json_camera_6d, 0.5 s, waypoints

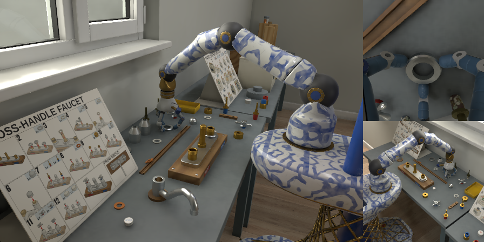R -65 33 1356, -3 92 39, -100 -1 -6, 53, tips 0 -35 135, 29 17 134, -30 17 135. Base. Camera 556, 5 -92 -38
{"arm": {"position": [-0.065, 0.033, 1.356], "rotation": [0.056, 0.391, -0.919, -0.998, -0.007, -0.063], "gripper": 0.053, "thumb": [0.000, -0.035, 0.135], "index": [0.029, 0.017, 0.134], "middle": [-0.030, 0.017, 0.135]}, "base": [0.000, 0.000, 0.000]}

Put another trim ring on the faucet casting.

{"arm": {"position": [-0.059, 0.019, 1.339], "rotation": [0.060, 0.392, -0.918, -0.998, -0.007, -0.069], "gripper": 0.035, "thumb": [0.000, -0.024, 0.132], "index": [0.018, 0.010, 0.130], "middle": [-0.017, 0.010, 0.130]}, "base": [0.000, 0.000, 0.000]}
